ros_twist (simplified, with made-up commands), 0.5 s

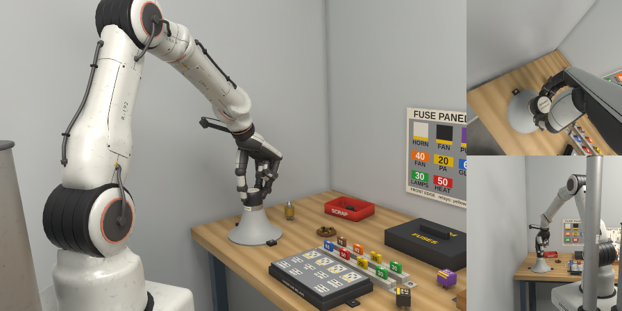R 677 -11 130, -15 5 -99, 96 -24 -16, 50, tips 21 30 176, 34 102 178, 9 102 177, -14 60 80, -31 59 73. Base. Camera -452 -544 536, 86 45 -22, 44 -89 -7

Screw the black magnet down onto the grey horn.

twist: {linear: {x: 0.000, y: -0.001, z: 0.000}, angular: {x: -0.01, y: -0.01, z: -1.28}}
gripper: {position: 0.035}
thumb: {thumb_x: 0.000, thumb_y: 0.000, thumb_z: 0.000}
index: {index_x: 0.000, index_y: 0.000, index_z: 0.000}
middle: {middle_x: 0.000, middle_y: 0.000, middle_z: 0.000}
ring: {ring_x: 0.000, ring_y: 0.000, ring_z: 0.000}
little: {little_x: 0.000, little_y: 0.000, little_z: 0.000}
cmd_vel: {linear: {x: 0.000, y: 0.000}, angular: {z: 0.000}}
